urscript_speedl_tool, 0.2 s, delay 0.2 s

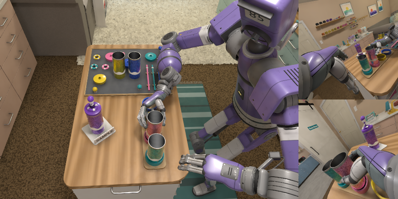R 55 733 492, 17 41 -90, -99 3 -17, 54, tips 14 12 125, 24 81 126, 6 82 125, -10 43 56. L 182 627 271, -29 91 31, 89 37 -27, 96, tips 15 12 123, 21 -106 124, 4 -106 125, -13 -107 122. Base. Camera 849, 4 76 64, 100 -5 0

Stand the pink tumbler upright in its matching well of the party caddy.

speedl(in_tool([-0.033, 0.003, 0.015, 0.00, 0.00, 0.00]), a=5) # right
rq_move(150) # right
set_thumb([0.000, 0.000, 0.000]) # right
set_index([0.000, 0.000, 0.000]) # right
set_middle([0.000, 0.000, 0.000]) # right
set_ring([0.000, 0.000, 0.000]) # right
speedl(in_tool([0.000, 0.000, 0.000, 0.00, 0.00, 0.00]), a=5) # left
rq_move(0) # left
set_thumb([0.000, 0.000, 0.000]) # left
set_index([0.000, 0.000, 0.000]) # left
set_middle([0.000, 0.000, 0.000]) # left
set_ring([0.000, 0.000, 0.000]) # left
set_base([0.000, 0.000, 0.00])
